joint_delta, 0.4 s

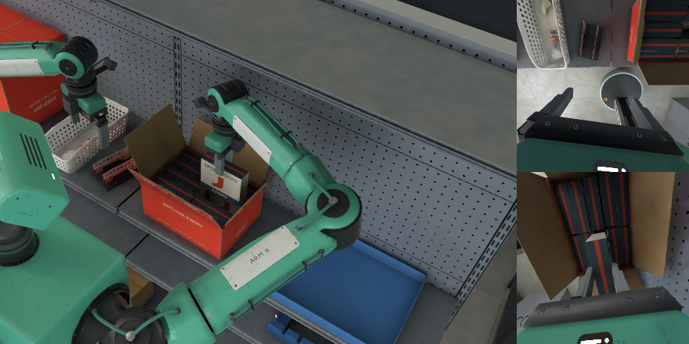R joints 108 26 -95 95 106 -92 -21, 579 -72 232, 1 0 -100, 100 -1 1, 33. L joints 104 54 -77 122 110 -106 60, 445 234 275, 0 0 -100, -20 -98 0, 110. Torso joints 654. Base. Camera -235 -583 1182, 63 32 -71, 53 -84 9

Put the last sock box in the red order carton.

R462506471523461547510497 L501500500499501499500500 B500500500
